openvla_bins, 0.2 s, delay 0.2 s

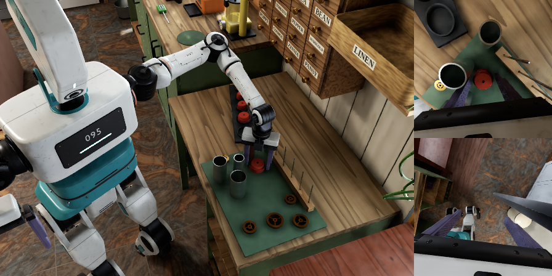R -411 256 779, 2 69 73, -84 40 -36, 128. L 195 99 1418, 2 69 73, 96 19 -20, 73. Base. Camera 1128, -2 -69 -72

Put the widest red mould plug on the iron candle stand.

128 128 128 128 128 128 255 128 128 128 128 128 128 96 128 128 128
